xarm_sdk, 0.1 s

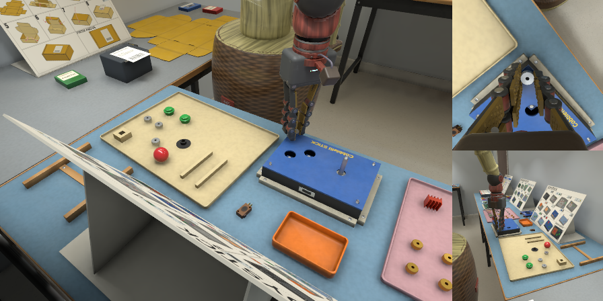R 297 328 64, 0 0 -100, -89 46 0, 17. Camera 764 599 457, -51 -55 -66, -72 69 -1
arm.set_servo_cartesian([296.9, 328.1, 64.5, -179.9, 0.0, -117.2])
arm.set_gripper_position(110)

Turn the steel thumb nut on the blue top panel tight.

arm.set_servo_cartesian([296.2, 327.6, 64.0, -180.0, 0.0, -116.2])
arm.set_gripper_position(175)
